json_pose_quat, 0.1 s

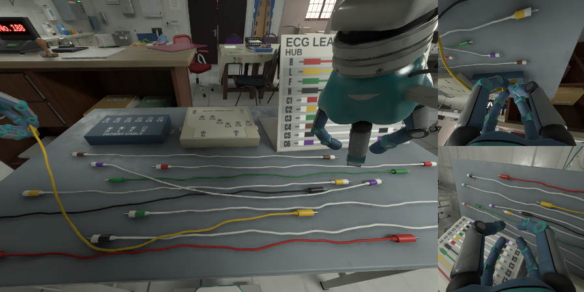R 314 -212 1007, 4 -47 -88, 59 73 -35, 29, tips 0 -22 123, 21 0 123, 0 21 123, -21 0 123. L 420 376 980, 36 -22 -91, -46 81 -38, 1, tips 0 3 120, 13 0 121, 0 -12 121, -6 0 122. Base. Head -2 41. Camera 160 -4 1148, 75 -3 -66, -4 -100 0
{"right": {"position": [0.314, -0.212, 1.007], "rotation": [0.094, 0.295, 0.925, -0.222], "gripper": 0.029, "thumb": [0.000, -0.022, 0.123], "index": [0.021, 0.000, 0.123], "middle": [0.000, 0.021, 0.123], "ring": [-0.021, 0.000, 0.123]}, "left": {"position": [0.420, 0.376, 0.980], "rotation": [0.146, -0.268, 0.939, -0.159], "gripper": 0.001, "thumb": [0.000, 0.003, 0.120], "index": [0.013, 0.000, 0.121], "middle": [0.000, -0.012, 0.121], "ring": [-0.006, 0.000, 0.122]}, "base": [0.000, 0.000, 0.000], "head": [-0.042, 0.722]}

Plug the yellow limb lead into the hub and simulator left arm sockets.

{"right": {"position": [0.298, -0.179, 0.966], "rotation": [0.112, 0.320, 0.902, -0.266], "thumb": [0.000, -0.022, 0.122], "index": [0.022, 0.000, 0.123], "middle": [0.000, 0.022, 0.123], "ring": [-0.022, 0.000, 0.123]}, "left": {"position": [0.423, 0.370, 0.986], "rotation": [0.138, -0.265, 0.919, -0.257], "gripper": 0.000, "thumb": [0.000, -0.013, 0.108], "index": [-0.013, 0.000, 0.102], "middle": [0.000, 0.013, 0.102], "ring": [0.023, 0.000, 0.098]}, "head": [-0.040, 0.721]}
